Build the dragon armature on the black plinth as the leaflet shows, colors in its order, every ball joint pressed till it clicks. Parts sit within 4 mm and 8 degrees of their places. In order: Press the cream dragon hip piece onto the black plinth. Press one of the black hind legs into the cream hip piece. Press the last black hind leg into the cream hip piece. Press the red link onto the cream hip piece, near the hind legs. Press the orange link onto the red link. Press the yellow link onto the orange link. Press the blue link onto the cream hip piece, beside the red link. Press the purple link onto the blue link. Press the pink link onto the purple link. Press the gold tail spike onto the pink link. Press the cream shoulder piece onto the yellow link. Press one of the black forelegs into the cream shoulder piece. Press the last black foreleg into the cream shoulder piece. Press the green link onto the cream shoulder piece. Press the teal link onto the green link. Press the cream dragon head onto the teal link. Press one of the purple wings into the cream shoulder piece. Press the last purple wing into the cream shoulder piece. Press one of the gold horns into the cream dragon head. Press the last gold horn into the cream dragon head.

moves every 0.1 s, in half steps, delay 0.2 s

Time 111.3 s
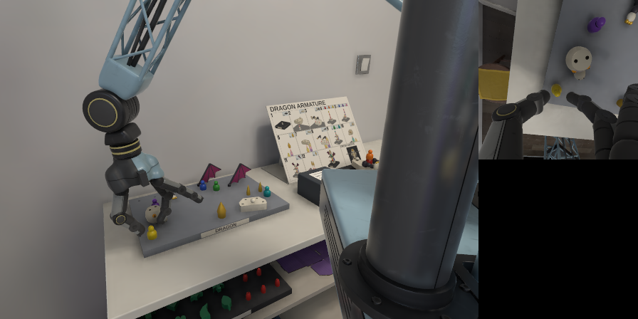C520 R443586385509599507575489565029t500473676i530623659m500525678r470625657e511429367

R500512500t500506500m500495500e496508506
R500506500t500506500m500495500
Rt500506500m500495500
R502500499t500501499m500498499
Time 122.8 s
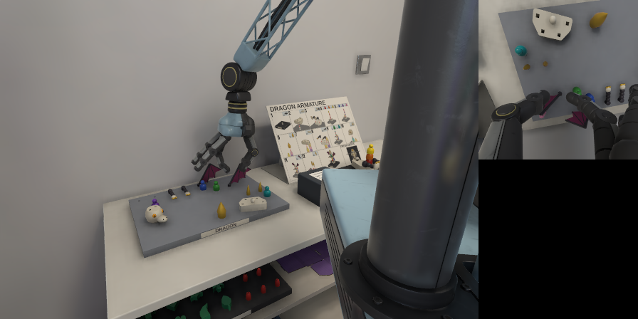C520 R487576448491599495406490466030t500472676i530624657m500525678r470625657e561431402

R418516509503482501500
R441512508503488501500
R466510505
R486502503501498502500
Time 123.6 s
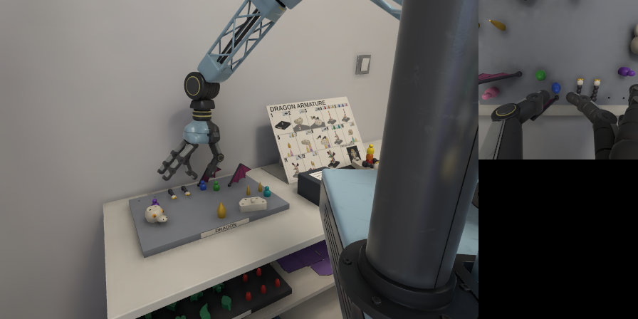C520 R466581451491599495414490451030t500472676i530624657m500525678r470625657e550441406

hold
R500512500
R498524501
R498532501
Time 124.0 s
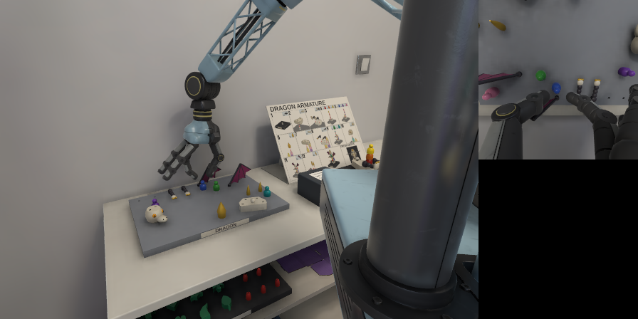C520 R466581451491599495414489451030t500472676i530624657m500525678r470625657e550442406

R498528501t500501500m500499500
R499522498t500505500m500495500
R499518498
R502512499t500505500m500495500
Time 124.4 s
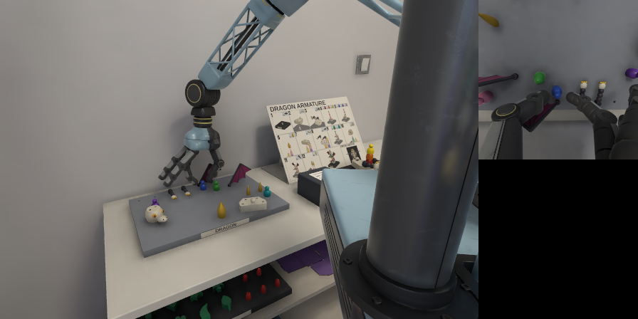C520 R465587451491599495414489451027t500474676i530624657m500524678r470625657e549445408

R502506499t500505500m500495500
Rt500505500m500495500
R500500500t500505500m500495500
Rt500502499i500499501m500495498r500499501
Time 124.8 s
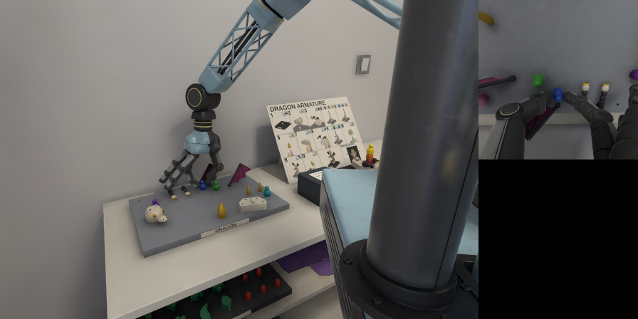C520 R465589451491599495414489451016t500479676i530624657m500518678r470625657e548446409

Rt500505498i500494505m500491496r500494505
R500496500t500503498i500493506m500493497r500493506
R500490500t500506498i500493506m500492497r500493506
R500478500i500494504m500493498r500494504
R504466499
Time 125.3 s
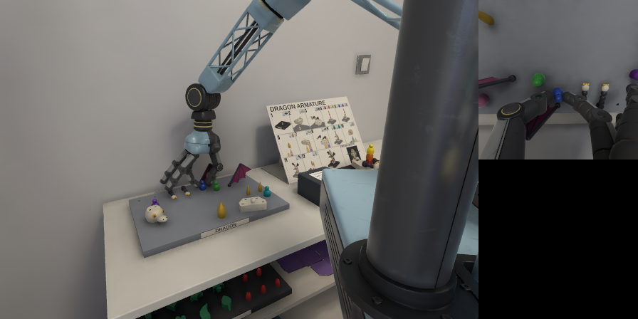C520 R465588451491599495414489451014t500480676i530619662m500517677r470619662e548446408

R522448497
R547438494
R576440495i500499501m500491497r500499501
R598454496t500506498i500497502m500490496r500497503
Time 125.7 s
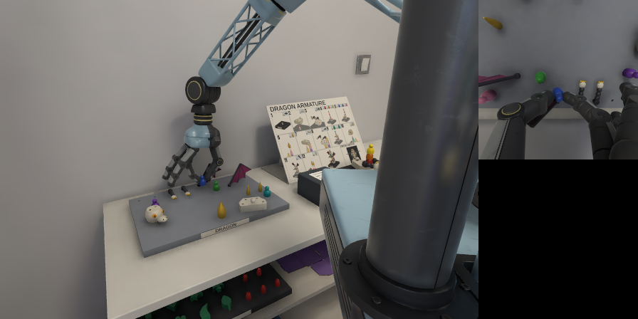C520 R468581450491599495414490451013t500480675i530614665m500517678r470614665e553439405

R609468498t500507498i500496503m500489496r500496503
R612474500i500495503m500489496r500495504
R614478501
R615480503i500497502r500496502
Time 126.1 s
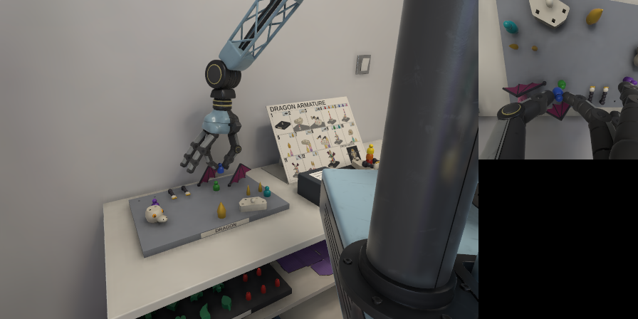C520 R487572450490599495414489450013t500480676i530611667m500516678r470611667e568428400

R616484505499502498500i500498502r500499500
R615486507r500499500
R613488510
R614490512t500507497i500499501r500499501
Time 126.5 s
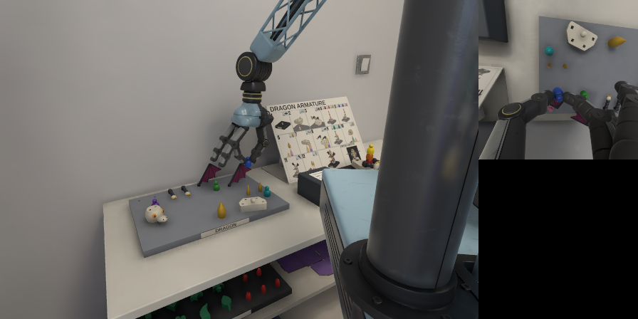C520 R510568451491599496413490451013t500481676i530607670m500516678r470607670e583422396

R615492515
R615494515498502501500
R614494518
R615496520
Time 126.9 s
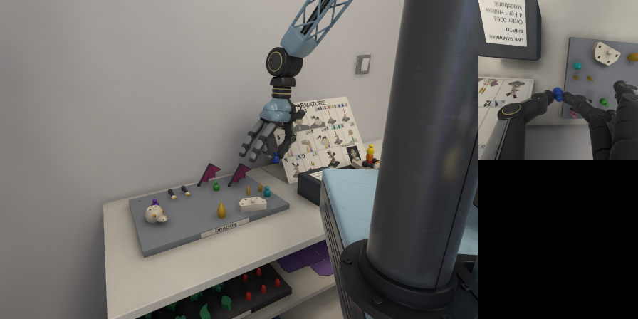C520 R533566454491599496413490451012t500481676i530607671m500516678r470607670e597419392

R613496522
R612498525
R611500527
R612502529
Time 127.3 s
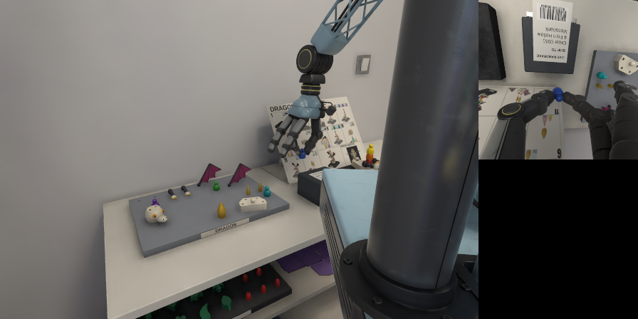C520 R556565458490599495413489452012t500481675i530606671m500516678r470607670e610419389

R611502534
R609504534
R608508537
R607510539
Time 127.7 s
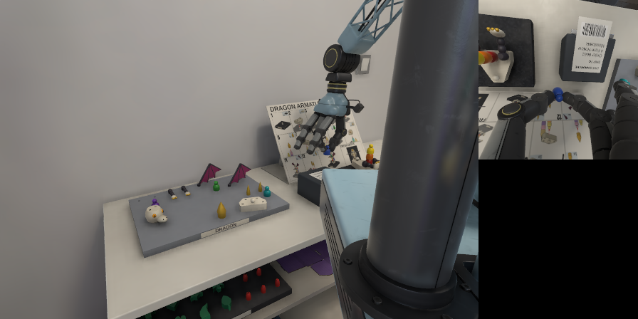C520 R578566465490599495413489452012t500481675i530606671m500516678r470607670e621422388

R598514540
R588518540501502497500
R561522530
R539522520
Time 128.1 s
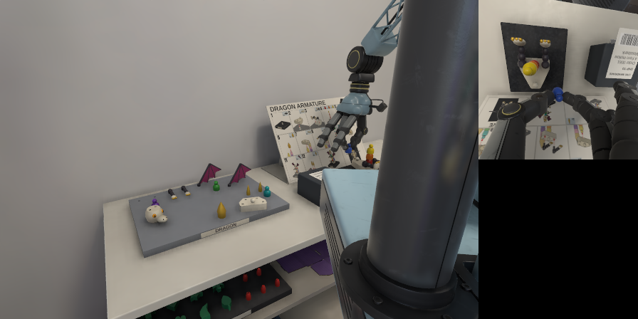C520 R599568473490599495413489452012t500481675i530606671m500516678r470607671e630428390

R515514507
hold
hold
R498500501
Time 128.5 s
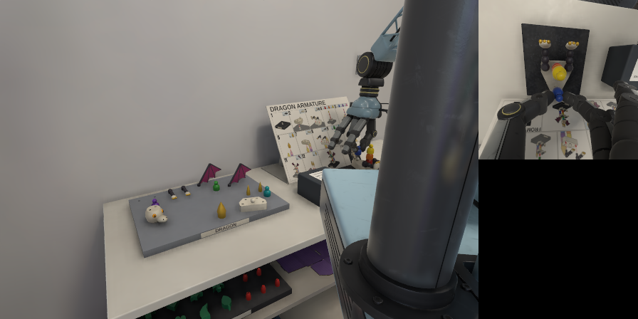C520 R606572477491599495413489453012t500481675i530606671m500516678r470606671e633431392

hold
R500500500
hold
hold
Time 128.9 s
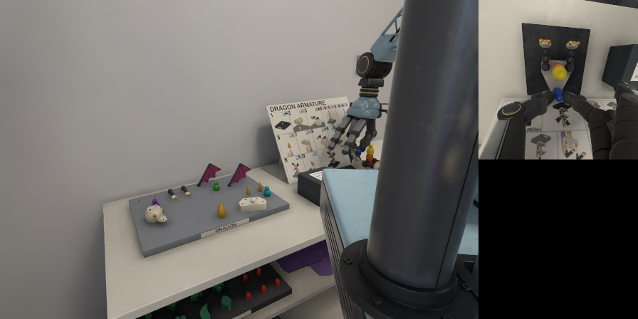C520 R606572477491599495413490452012t500481675i530606671m500516678r470606671e632431392

hold
R500508500499500503500i500501499r500501499
R503514501i500503498r500503498
R503520501i500504497r500504498
R500520500r500503498
R499518498i500503498r500502499
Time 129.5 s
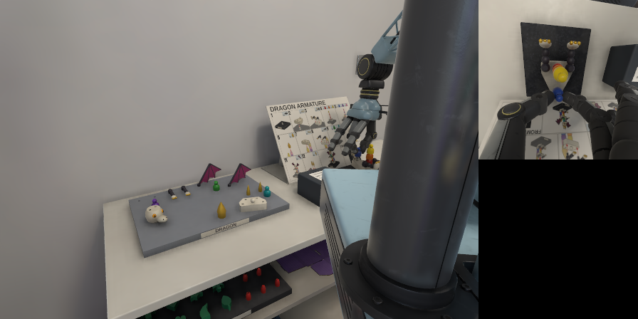C520 R606574477490599495413488453012t500481675i530609669m500516678r470609669e633433393

R500518500r500501499
R500520500
R500522500
R502524499t500504499i500501499m500493498r500502499
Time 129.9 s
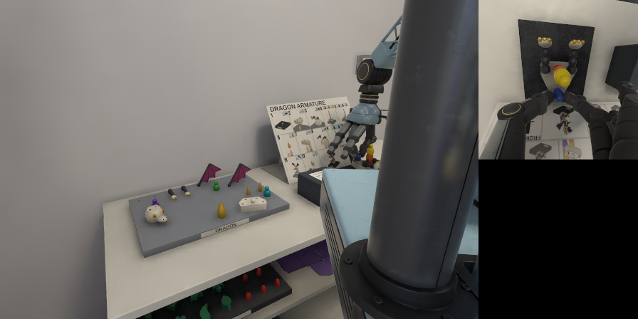C520 R606577477490599495413489453012t500481675i530612667m500516677r470611668e634435395

R502528499i500502498r500503498
Ri500503498r500503498
hold
Ri500502498r500502498
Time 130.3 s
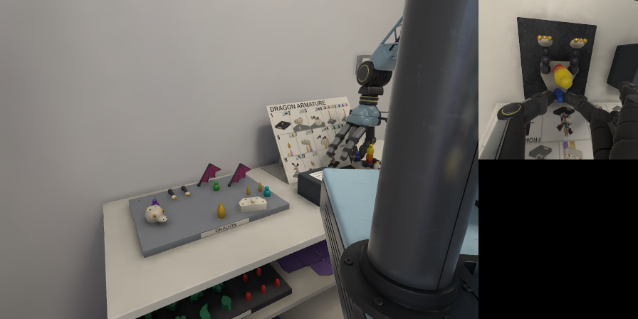C520 R606578478490599495413489452013t500482675i530615665m500519677r470614666e634436395

hold
hold
R499516498
R499510498t500502500i500501500m500493499
R499506498t500501500m500498500
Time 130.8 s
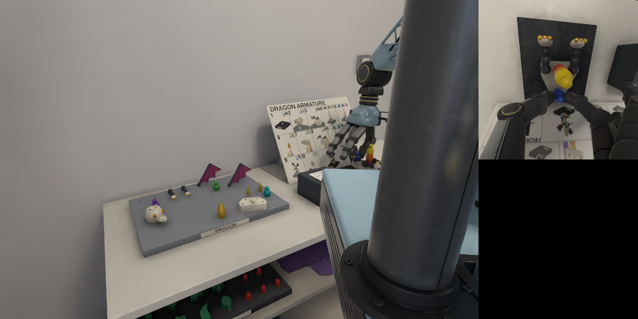C520 R606578478490599495413489453013t500482675i530615664m500518677r470615664e634436395

R501504497t500500499i500499501m500501500
R499504498t500499500
R499498498i500499500m500501500
R499484498t500499500m500502500
R495468498t500498500
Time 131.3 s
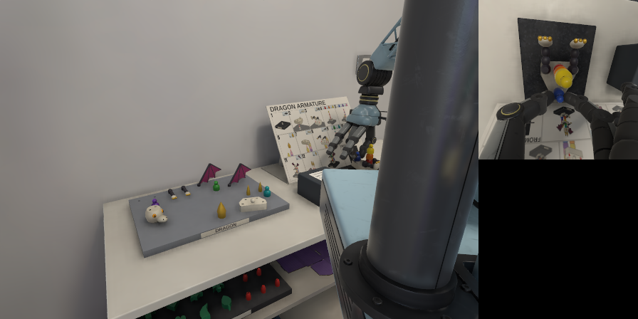C520 R606578477490599495413489453015t500480675i530615665m500519677r470616664e634435395

R476450491500502500500t500495500m500504500
R452440485t500494501i500505497m500504501r500504497
R422444476t500495501i500506496r500507495
R404456472500502500500t500496501i500507495m500502501r500507495
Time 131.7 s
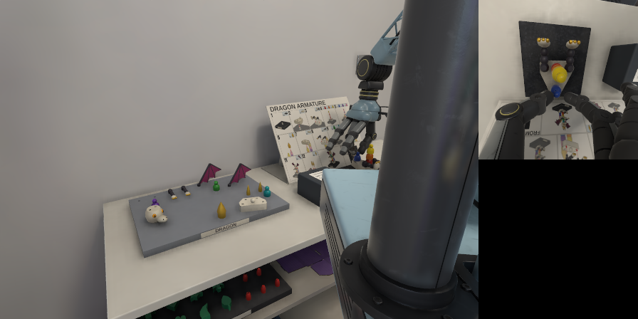C520 R603571476490599495412489453022t500477675i530615664m500522677r470616664e631429391

R394474469i500505496r500504496
R391482466m500501500r500502498
R391490466498502501500m500501500r500502498
R391494466i500501499r500505496
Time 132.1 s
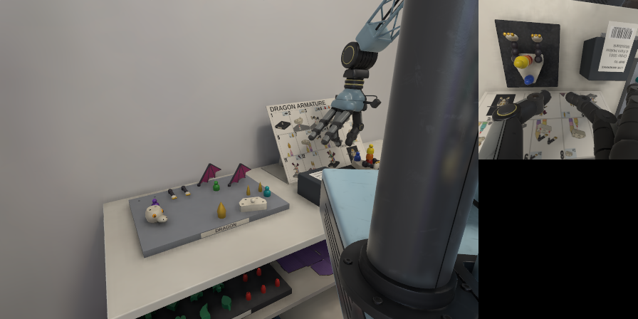C520 R584563470490599495412489454028t500473676i530623658m500524678r470622659e620422388

R389498466500502500500
R389500466500502500500r500502498
R388502464501504502500
R390506464
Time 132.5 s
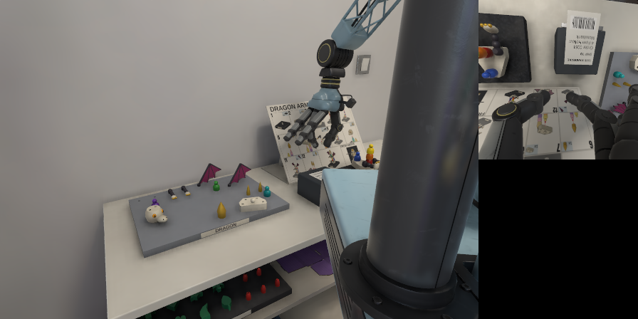C520 R562562463490599495411489456029t500473676i530624657m500525678r470625657e609418388

R391508466
R391508466500502500500
R389510466
R390510464500502500500
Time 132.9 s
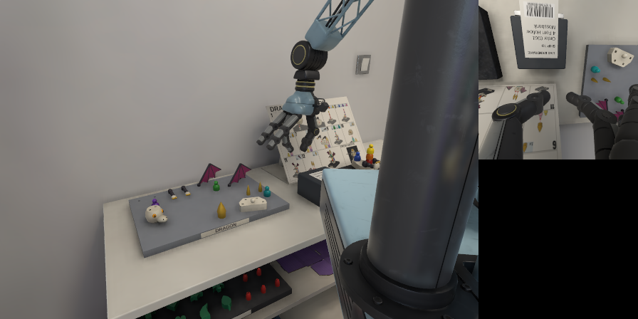C520 R540563455490599496410489457029t500473676i530624657m500525678r470624657e597417390

R391512466500502500500
R391512466500504500500
R391514466
R391514466501502502500
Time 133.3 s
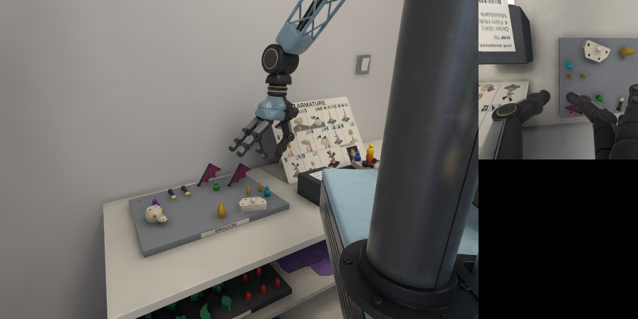C520 R518565448491599496409490459029t500473676i530624657m500525678r470624657e583418392

R391514466501502502500
R391514466
R391518466500502500500
R391518466500504500500
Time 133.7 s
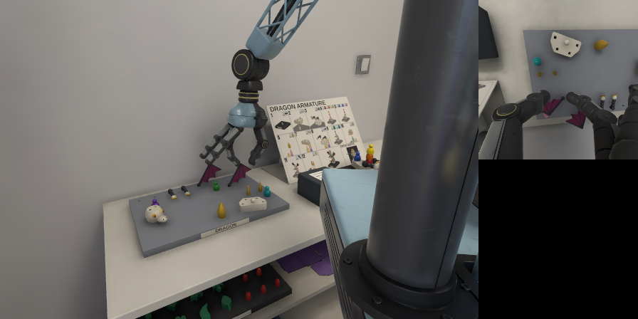C520 R496568441490599496409489461029t500473676i530624657m500525678r470624657e569421393

R391516466
R393518465
R393520465501502502500
R391520466
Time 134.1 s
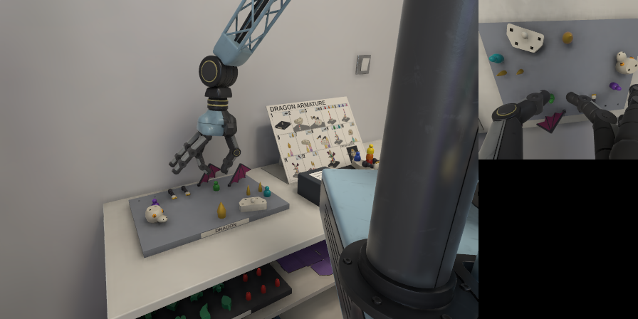C520 R474572433491599496408490463029t500473676i530624657m500525678r470624657e553426394

R391520466501502502500
R393522467
R400522469502502499500
R412522471
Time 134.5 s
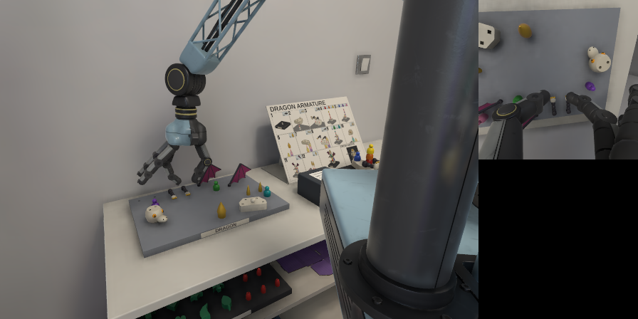C520 R452576426490599496407489464029t500473676i530624657m500525678r470624657e538433394

R431516477
R455514486501502502500
R478506493
R492502496501500502500
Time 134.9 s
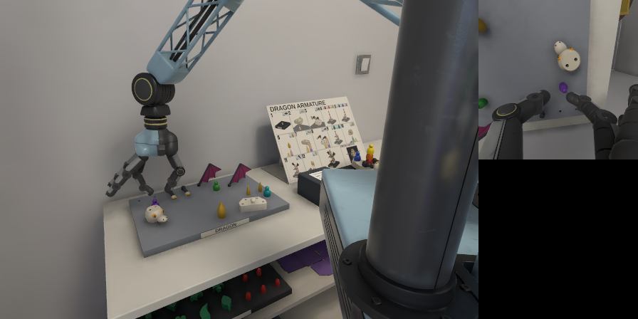C520 R436580421491600496407490465029t500473676i530624657m500525678r470624657e526439392

hold
hold
hold
R500512500
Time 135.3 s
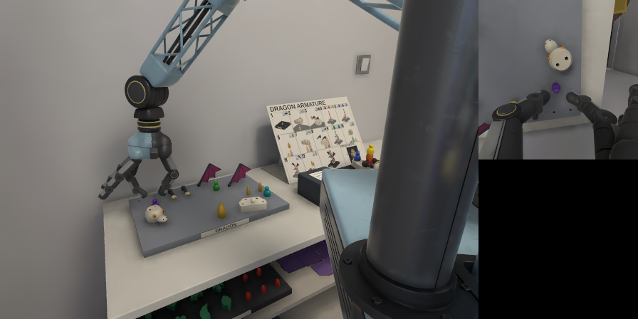C520 R434581420490599497407490465029t500473676i530624657m500525678r470624657e526440392

R498524501
R498532501
R498528501t500502500m500499500
R501524497t500505500m500496500
